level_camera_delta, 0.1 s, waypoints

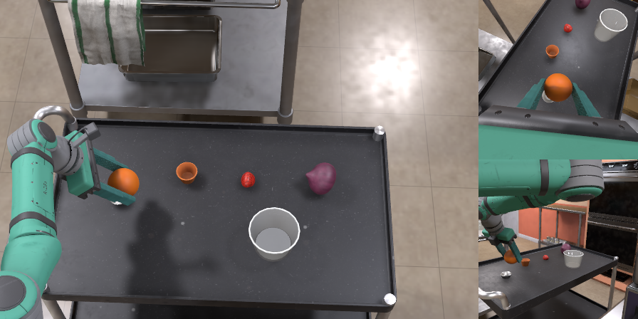R -248 1505 839, 52 84 14, 26 0 -97, 67. Camera 2449, 0 86 51, 100 0 0

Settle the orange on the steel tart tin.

R488502508500500501499
